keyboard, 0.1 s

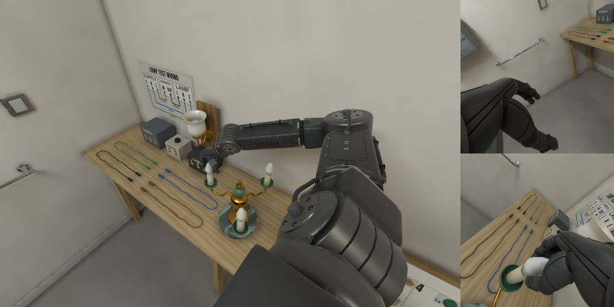R -75 532 517, 1 100 -2, -76 2 65, 22, tips 11 22 104, 20 58 105, 5 57 105, -8 33 50, -18 33 45. L -461 497 -111, 16 96 22, 80 0 -60, 65, tips 13 -1 104, 20 -78 106, 5 -78 105, -8 -34 55, -18 -33 50. Base. Head -53 41. Camera 1595, 0 66 75, 100 0 0

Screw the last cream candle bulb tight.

R> e9 x15 little 0 0 -1 L> x1
